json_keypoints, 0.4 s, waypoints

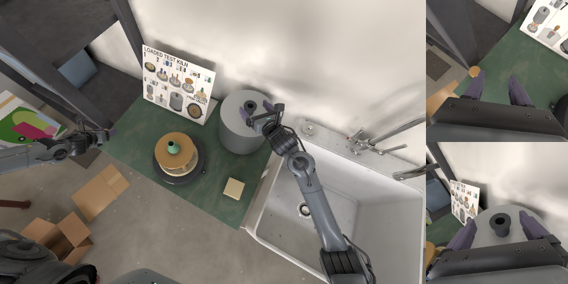R 656 5 285, 74 60 -32, 63 -78 0, 94. L 410 640 113, 63 22 -74, 33 -95 0, 52. Base. Head 20 66. Camera 216 20 860, 38 14 -91, 34 -94 0
{"right": {"points": [567.4, -66.1, 323.6, 620.0, 49.7, 285.2, 691.6, -39.0, 284.8]}, "left": {"points": [333.5, 613.5, 202.2, 421.4, 605.7, 113.2, 397.9, 673.8, 113.2]}, "base": [0.0, 0.0, 0.000], "head": [0.347, 1.151]}

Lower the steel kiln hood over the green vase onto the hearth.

{"right": {"points": [567.5, -66.1, 323.7, 620.1, 49.7, 285.3, 691.7, -39.0, 284.9]}, "left": {"points": [337.5, 668.3, 162.8, 426.6, 672.9, 74.8, 394.4, 737.4, 75.1]}, "base": [0.0, 0.0, -0.001], "head": [0.346, 1.151]}
